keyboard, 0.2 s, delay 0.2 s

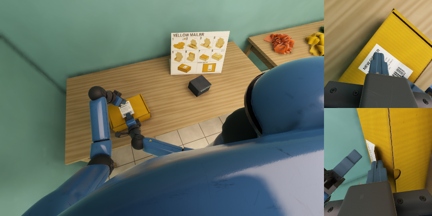R -207 740 348, -41 37 83, 17 93 -33, 0. L -240 709 430, 28 89 36, 81 -2 -58, 0. Base. Camera 831, 0 88 48, 100 0 0

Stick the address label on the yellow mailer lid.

R> r2 z13 L> a1 f9
